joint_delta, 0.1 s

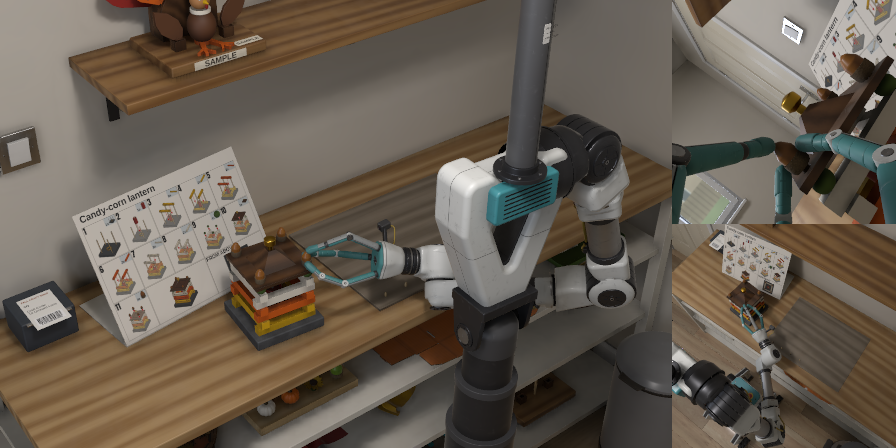R joints -2 25 -48 103 -30 27 -139, 407 148 183, 37 91 19, 14 15 -98, 21, tips 0 -16 199, 17 9 200, -15 8 199. Torso joints 430. Base. Camera -1100 1053 1482, 69 -45 -57, -54 -84 0

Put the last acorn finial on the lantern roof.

R500500500500500500500501t500499500i501500500m499500500 B500500500
